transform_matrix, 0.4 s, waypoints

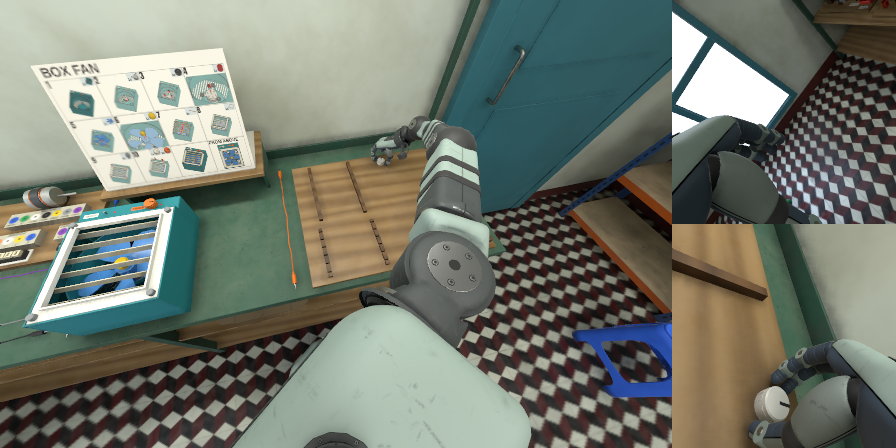R 433 -673 27, 1 0 -100, 99 10 1, 36, tips 13 15 105, 20 63 105, 6 64 105, -8 34 55. L 141 588 169, 0 0 -100, -63 -78 0, 81, tips 13 10 103, 18 -89 104, 3 -89 105, -11 -90 102. Base. Head -48 57. Camera 99 -52 640, 36 -40 -84, -74 -68 0
right matrix: -0.102 0.995 0.010 0.433 0.995 0.102 -0.003 -0.673 -0.003 0.009 -1.000 0.027; gripper: 0.036; thumb: 0.013 0.015 0.105; index: 0.020 0.063 0.105; middle: 0.006 0.064 0.105; ring: -0.008 0.034 0.055
left matrix: 0.778 -0.628 0.000 0.141 -0.628 -0.778 -0.001 0.588 0.001 0.000 -1.000 0.169; gripper: 0.081; thumb: 0.013 0.010 0.103; index: 0.018 -0.089 0.104; middle: 0.003 -0.089 0.105; ring: -0.011 -0.090 0.102
base: 0.000 0.000 0.000
head: -0.829 0.998

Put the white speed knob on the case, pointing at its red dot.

right matrix: -0.102 0.995 0.010 0.433 0.995 0.102 -0.002 -0.674 -0.003 0.009 -1.000 0.027; gripper: 0.016; thumb: 0.013 0.025 0.105; index: 0.020 0.055 0.105; middle: 0.006 0.055 0.105; ring: -0.008 0.034 0.054
left matrix: 0.778 -0.628 0.001 0.141 -0.628 -0.778 -0.001 0.588 0.001 0.000 -1.000 0.169
